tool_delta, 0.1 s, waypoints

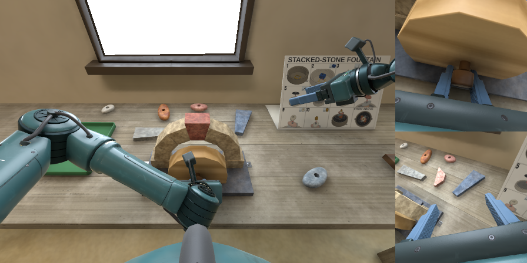R 306 265 450, -49 64 60, 77 0 64, 84. L 0 462 284, -1 73 69, 100 0 1, 29. Base. Head 0 42. Camera 510, 0 67 74, 100 0 0

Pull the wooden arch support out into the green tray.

R500500499 L499500499500500499472 B500500500 E499500
